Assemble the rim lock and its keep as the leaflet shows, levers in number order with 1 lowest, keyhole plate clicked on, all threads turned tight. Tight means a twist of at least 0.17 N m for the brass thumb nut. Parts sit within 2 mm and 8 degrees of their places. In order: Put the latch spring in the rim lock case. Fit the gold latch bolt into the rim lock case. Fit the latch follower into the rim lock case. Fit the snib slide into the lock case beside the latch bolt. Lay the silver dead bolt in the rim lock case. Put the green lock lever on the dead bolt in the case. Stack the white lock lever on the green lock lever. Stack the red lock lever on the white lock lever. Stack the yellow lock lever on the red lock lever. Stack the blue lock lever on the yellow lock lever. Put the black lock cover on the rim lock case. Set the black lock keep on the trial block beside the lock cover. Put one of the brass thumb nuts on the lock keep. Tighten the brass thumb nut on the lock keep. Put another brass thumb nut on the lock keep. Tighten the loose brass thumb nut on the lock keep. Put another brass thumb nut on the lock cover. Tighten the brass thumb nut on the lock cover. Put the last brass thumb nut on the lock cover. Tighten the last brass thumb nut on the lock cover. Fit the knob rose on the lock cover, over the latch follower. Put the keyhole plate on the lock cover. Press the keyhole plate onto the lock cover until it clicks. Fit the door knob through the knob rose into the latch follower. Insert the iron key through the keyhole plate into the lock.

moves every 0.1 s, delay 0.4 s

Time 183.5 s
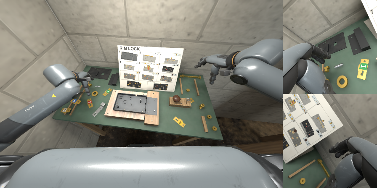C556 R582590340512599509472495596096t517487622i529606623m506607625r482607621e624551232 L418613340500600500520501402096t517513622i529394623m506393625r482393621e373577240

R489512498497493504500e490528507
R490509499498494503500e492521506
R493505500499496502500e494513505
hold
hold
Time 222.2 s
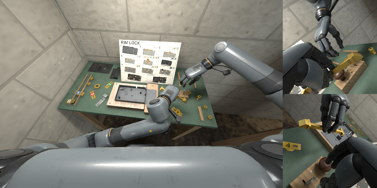C556 R569618344500600500402500481031t517523624i526570624m506570625r487540567e618563269 L540614324529589536452546425000t518448618i525431626m506431628r487462560e436618261

L454500520499490500500
L454502520499490499500
L455505520500490499500
L460515517500490499500
L467525514500490499500
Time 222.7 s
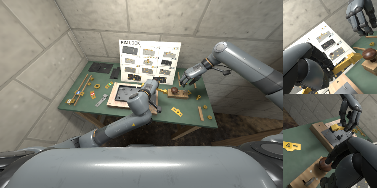C556 R570618344500600500402500481031t517523624i526570624m506570625r487540567e618563269 L514615335523589540469546417000t518448618i525431626m506431628r487462560e422618255

L479530508500492500500e496501485
L490528504500494500500e501502489
L498517501500496500500
hold
hold
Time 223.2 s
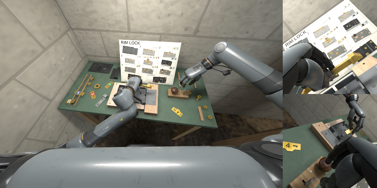C556 R570618344500600500402500481031t517523624i526570624m506570625r487540567e618563269 L492621345518589543486545412000t518448618i525431626m506431628r487462560e414616247

hold
hold
hold
L500501499503498497500
L501503498505495496500
